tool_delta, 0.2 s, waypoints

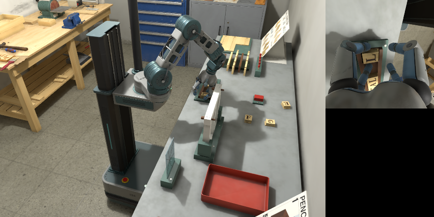R 209 913 1387, -25 96 17, -43 -26 87, 71, tips 0 -46 158, 44 0 157, 0 44 158, -45 0 158. Base. Camera 1758, -2 60 80, 100 3 0

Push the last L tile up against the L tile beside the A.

R505502496490488496499t500500500i500500500m500500500r500500500 B500500500
